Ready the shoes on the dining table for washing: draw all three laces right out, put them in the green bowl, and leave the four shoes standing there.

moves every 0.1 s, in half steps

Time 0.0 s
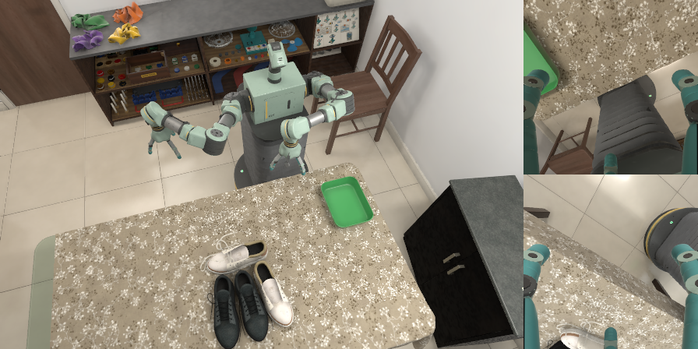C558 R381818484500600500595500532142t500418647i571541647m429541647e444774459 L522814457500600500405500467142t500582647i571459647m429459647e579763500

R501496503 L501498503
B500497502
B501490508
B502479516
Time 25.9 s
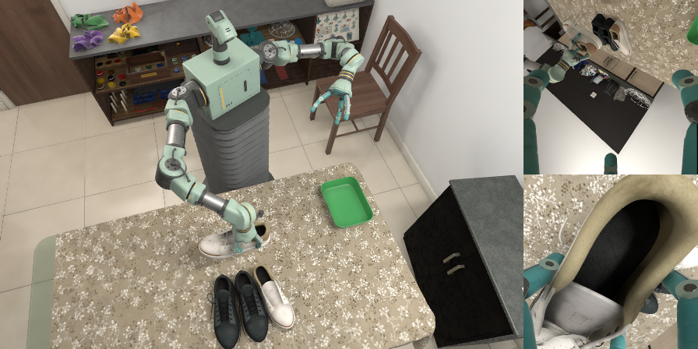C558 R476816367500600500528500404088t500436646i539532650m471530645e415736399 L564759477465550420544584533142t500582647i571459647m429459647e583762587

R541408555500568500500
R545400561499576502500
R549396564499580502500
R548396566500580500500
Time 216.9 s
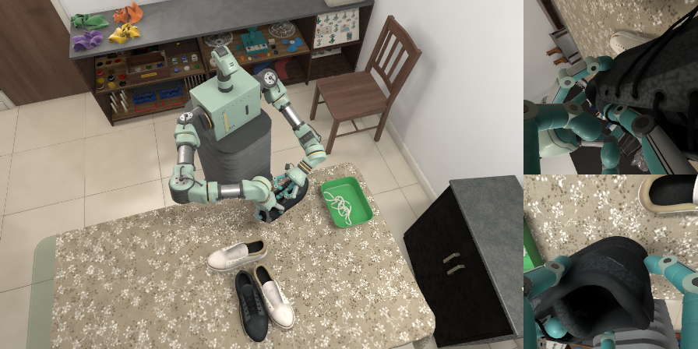C558 R499829408515598514406510533090t500443647i546522646m453522647e419766401 L510819417433546442533589531009t500500647i516491609m484490609e551836505

L501468504461498542500
L501466504464498541500
L504466501474498536500
L507466498484498529500
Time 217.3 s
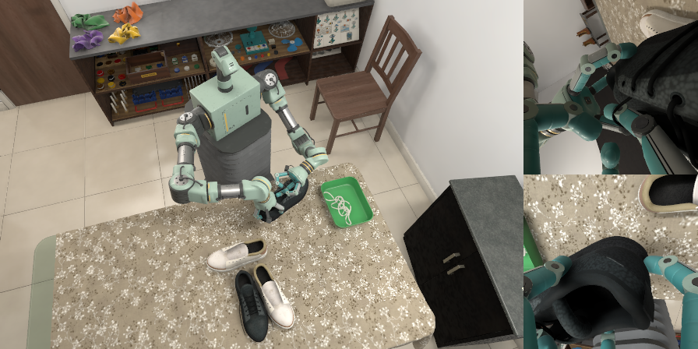C558 R499829408515598514406510533090t500443647i546522646m453522647e419766401 L510813417426521435514598515009t500500647i516491609m484490609e543846508

L511466493493498523500
L511466493496500520500
L511466491498500520500
L511466491498500518500
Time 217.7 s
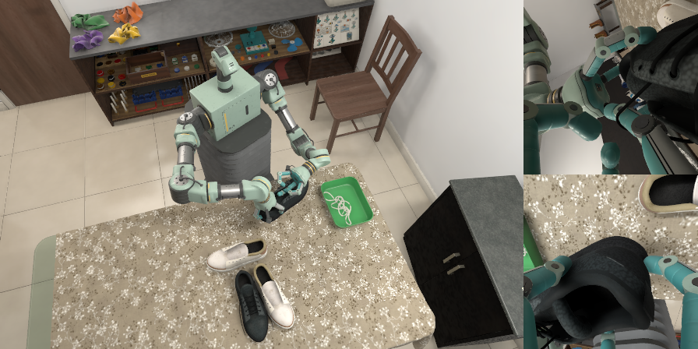C558 R499829408515598514406510533090t500443647i546522646m453522647e419766401 L512808415425511435504599513009t500500647i516491609m484490609e542846507

L511466491498498518500t500500499
L511466493498498518500e488492484
L511466493498498518500t500500499e488492484
L511466493498498518500e488492484
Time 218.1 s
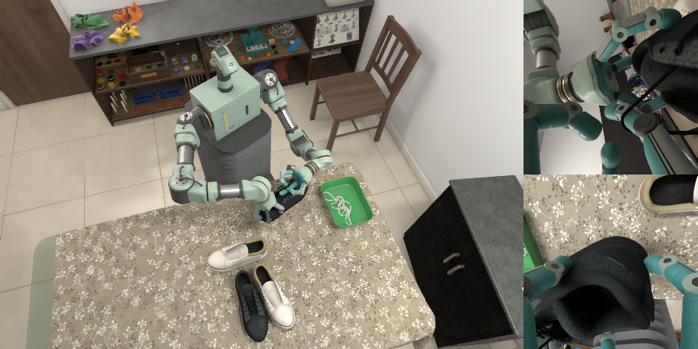C558 R499829408516598514406510533090t500443647i546523646m453522647e419766401 L514804414425503434494599512009t500501647i516491609m484490609e541846505

L511466493498500518500e493490483
L511468493499500516500
L510474495500500513500t500499500
hold
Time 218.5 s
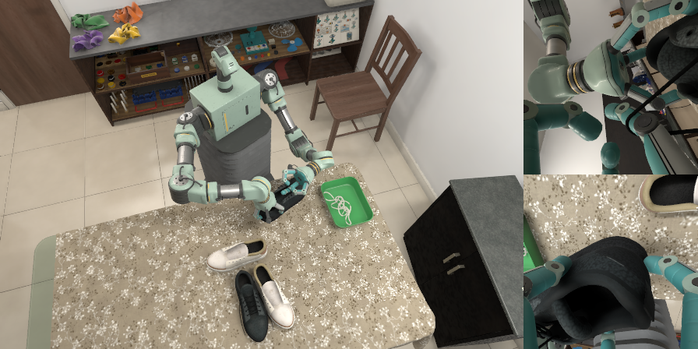C558 R499829408516598514406510533090t500443647i546523646m453522647e419766400 L515800412425497434486598512010t500501647i516491609m484490609e540845503

Lt500498500
hold
hold
hold
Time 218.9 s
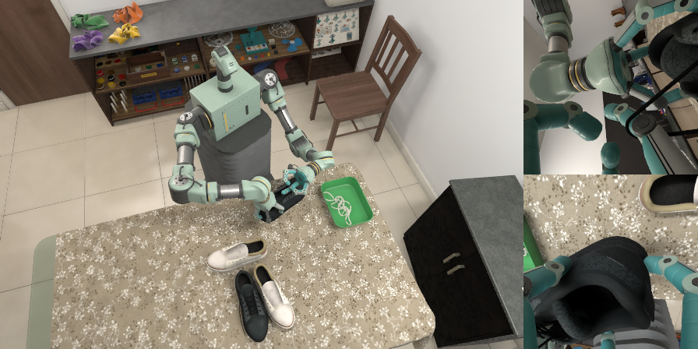C558 R499829408516598514406510533090t500443647i546522646m453522647e419766400 L515799412425496434485598512009t500500647i516491609m484490609e540844503

hold
Lt500499499
hold
hold
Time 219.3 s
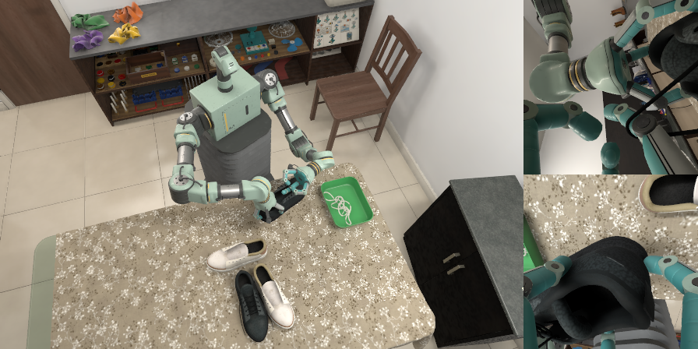C558 R499829408516598514406510533090t500443647i546522646m453522647e419766400 L515799412425496434485598512009t500499646i516491609m484490609e540844503

hold
hold
hold
hold
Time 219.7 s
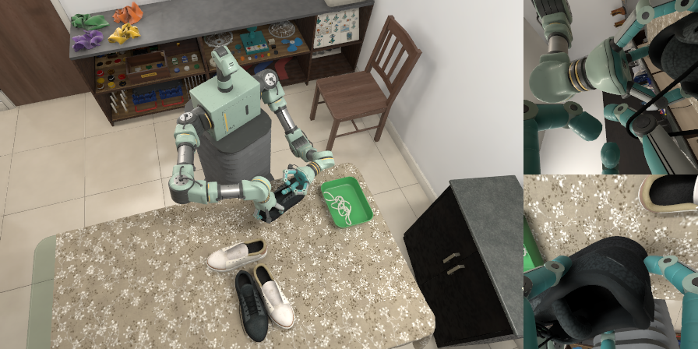C558 R499829408516598514406510533090t500443647i546522646m453522647e419766400 L515799412425496434485598512009t500499646i516491609m484490609e540844503

hold
hold
L504492501
L509486499502500501500t500500501
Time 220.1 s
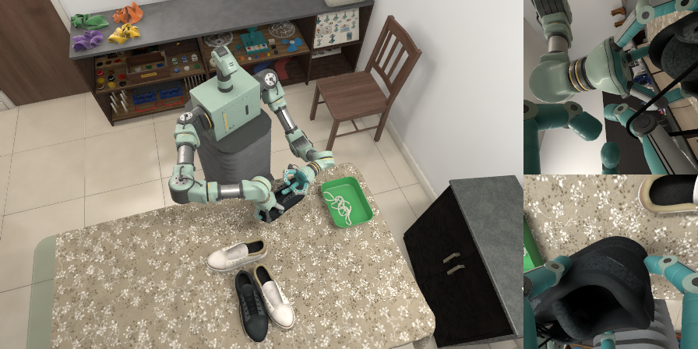C558 R499829408516598514406510533090t500443647i546523646m453522647e419766400 L516799412425497434485598512009t500499646i516491609m484490609e540844503

L511480497
L514476496504500501500
Rt499527496 L514474496
Rt499527496 L514474496t500499499
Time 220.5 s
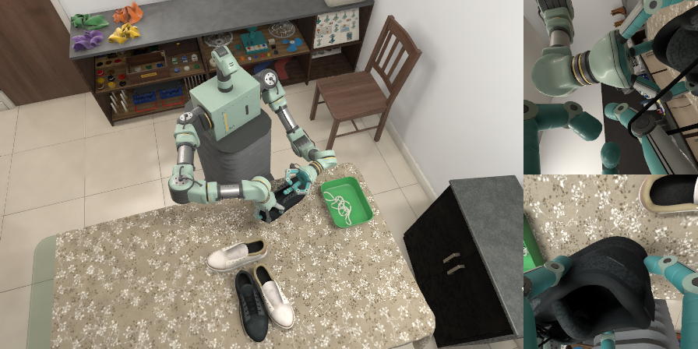C558 R499828408516598514406511533090t500443646i546522646m453522647e419766400 L518796411425497434484598514009t500501648i516491609m484490609e542842502

Rt499528496 L514476496502500501500
L514476496504500501500
Rt499528497 L514476496t500498499
L514476496504502499500
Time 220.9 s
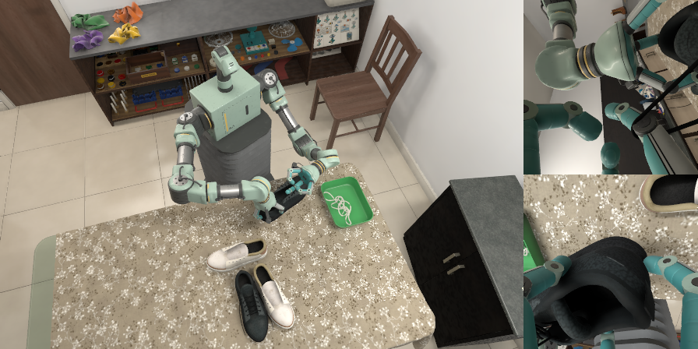C558 R499828408516598514406511533090t500443646i545522646m453522647e419766400 L520793410425497434483597515010t500501647i516491609m484490609e544839501

L516474495
L516474495504502499500t500497498
L516474497
L514474496504500499500
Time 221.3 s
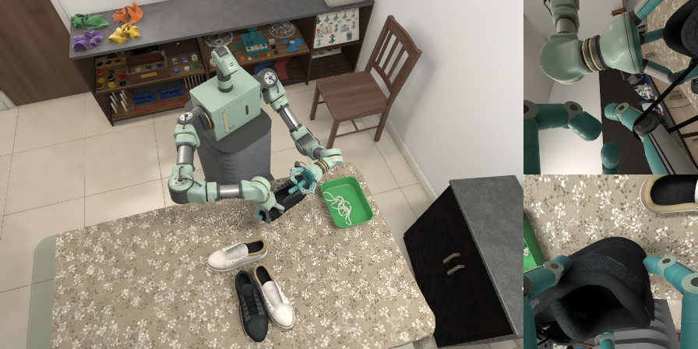C558 R499828408517598514406511534090t500442646i545522647m452521647e418766400 L522791409424498435484597517009t500501646i516491609m484490609e546835499

Rt499528496m531476490 L514474496
Rt499528496 L514474496504500499500
Rt499528497 L514476494
L514476494
